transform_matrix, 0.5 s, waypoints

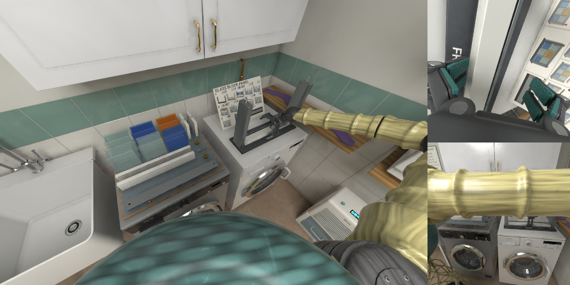R 815 -480 928, 53 21 -82, 76 30 57, 112. Base. Head -8 48. Camera 128 -12 1592, 66 -9 -75, -14 -99 0
matrix: -0.371 0.760 0.533 0.815 0.929 0.304 0.213 -0.480 0.000 0.574 -0.819 0.928; gripper: 0.112
base: 0.000 0.000 0.000
head: -0.141 0.841

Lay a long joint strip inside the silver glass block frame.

matrix: -0.372 0.760 0.534 0.835 0.928 0.306 0.211 -0.471 -0.003 0.574 -0.819 0.928
head: -0.141 0.840
